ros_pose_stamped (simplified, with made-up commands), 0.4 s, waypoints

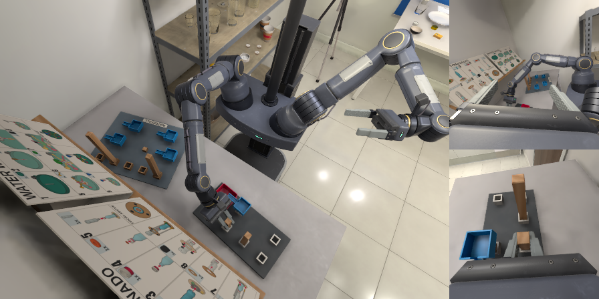R 610 168 95, 9 68 -72, 99 -13 0, 20. L 232 350 474, 44 -89 -7, -84 -39 -39, 110. Base. Camera 823 249 1021, -45 -26 -86, -56 83 4
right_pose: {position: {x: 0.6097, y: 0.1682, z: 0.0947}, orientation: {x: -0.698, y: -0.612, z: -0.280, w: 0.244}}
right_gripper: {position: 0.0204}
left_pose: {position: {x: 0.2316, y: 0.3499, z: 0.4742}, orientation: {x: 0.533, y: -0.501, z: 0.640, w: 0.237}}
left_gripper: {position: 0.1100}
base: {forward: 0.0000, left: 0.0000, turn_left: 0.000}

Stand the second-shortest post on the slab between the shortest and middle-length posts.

right_pose: {position: {x: 0.6102, y: 0.1681, z: 0.0929}, orientation: {x: -0.701, y: -0.613, z: -0.274, w: 0.242}}
right_gripper: {position: 0.0384}
left_pose: {position: {x: 0.2334, y: 0.3503, z: 0.4740}, orientation: {x: 0.533, y: -0.501, z: 0.640, w: 0.237}}
base: {forward: 0.0001, left: 0.0001, turn_left: 0.000}
